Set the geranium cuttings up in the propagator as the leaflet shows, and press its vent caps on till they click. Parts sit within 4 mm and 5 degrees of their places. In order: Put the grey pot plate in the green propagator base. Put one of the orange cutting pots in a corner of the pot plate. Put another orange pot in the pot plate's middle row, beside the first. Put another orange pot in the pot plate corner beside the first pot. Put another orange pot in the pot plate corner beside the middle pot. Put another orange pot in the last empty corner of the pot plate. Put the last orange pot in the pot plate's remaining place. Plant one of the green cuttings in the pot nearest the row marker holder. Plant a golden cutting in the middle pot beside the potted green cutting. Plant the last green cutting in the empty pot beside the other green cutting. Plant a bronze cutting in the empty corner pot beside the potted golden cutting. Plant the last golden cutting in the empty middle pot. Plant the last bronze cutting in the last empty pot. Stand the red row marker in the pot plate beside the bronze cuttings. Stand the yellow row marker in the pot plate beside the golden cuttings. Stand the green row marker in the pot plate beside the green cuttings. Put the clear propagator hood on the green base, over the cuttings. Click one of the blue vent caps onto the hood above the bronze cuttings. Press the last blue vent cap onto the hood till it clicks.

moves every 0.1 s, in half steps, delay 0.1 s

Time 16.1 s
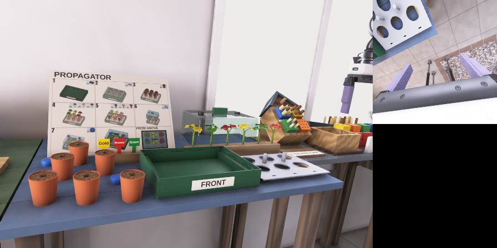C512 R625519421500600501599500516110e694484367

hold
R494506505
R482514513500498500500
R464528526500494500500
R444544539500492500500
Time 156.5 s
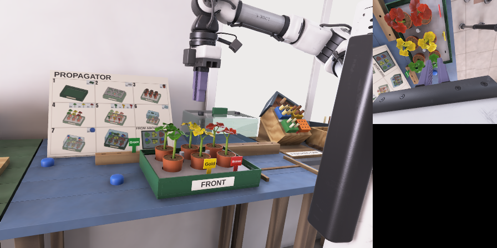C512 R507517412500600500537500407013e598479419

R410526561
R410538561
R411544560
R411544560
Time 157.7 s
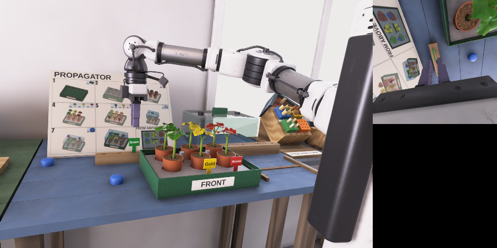C512 R463547443501600500537499407013e551497424

hold
R500504500
hold
hold
R501510499
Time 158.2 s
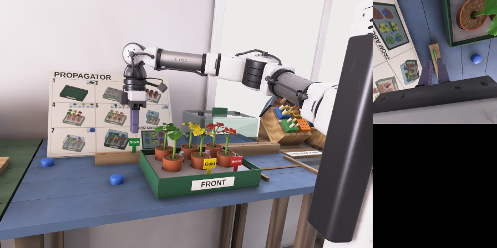C512 R463549443501600500537500407013e551498425

R501518499
R503530500
R503534500
R501534499
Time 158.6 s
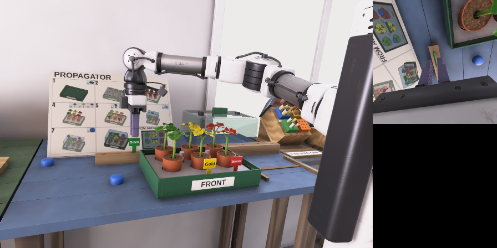C512 R463553443501600500537500407013e552499425

R500526497499500501487
R499514499
R500506500
hold
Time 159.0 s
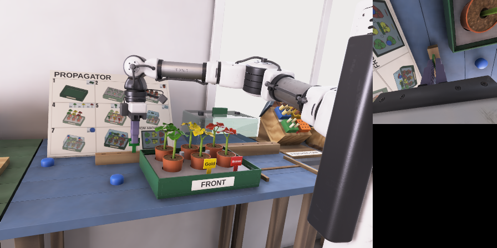C512 R463558443500600500537500407003e552502426

R500502500
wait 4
R500486500
R500468500
R500446500
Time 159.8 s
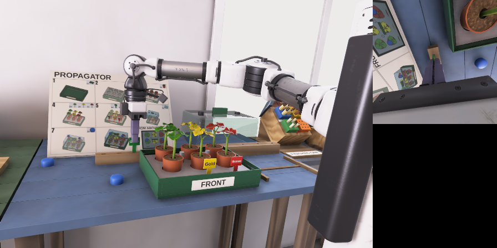C512 R464556443500600500537500407002e552502426

R500432500
R500414500
R503398497
R509388489
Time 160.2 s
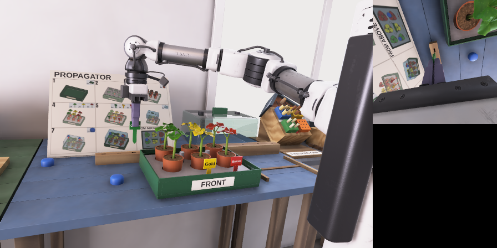C512 R464539442500600500537500407002e551493424

R518388478
R530394465
R540404451
R552420438
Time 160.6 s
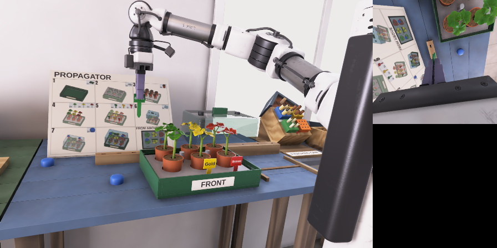C512 R468520437500600500537500407002e554485421

R561438427
R569456418
R572470412
R573484411
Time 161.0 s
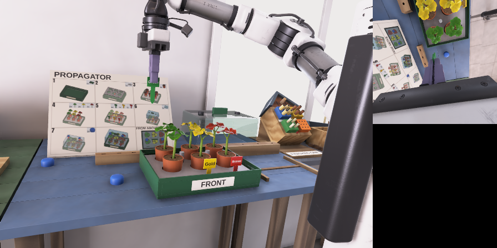C512 R480508422500600500537500407002e565476420

R573500411
R570524414e559520512
R564550422500500500500e548546524
R550578439e538554525
